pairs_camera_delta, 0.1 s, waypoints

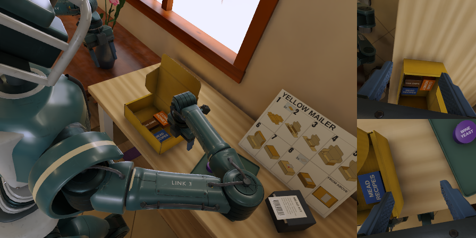R 13 77 846, -2 58 81, 66 62 -43, 70. L -295 -240 932, 12 74 66, 75 -50 43, 70. Base. Camera 773, 18 -67 -71

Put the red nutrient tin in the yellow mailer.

R: position x=+72 y=+61 z=-36 rotation rx=-0.1 ry=-0.8 rz=-0.2 grip=-6 | L: position x=+0 y=+0 z=+0 rotation rx=-0.2 ry=+0.4 rz=-0.1 | base forward=+0 left=+0 turn_left=+0.0
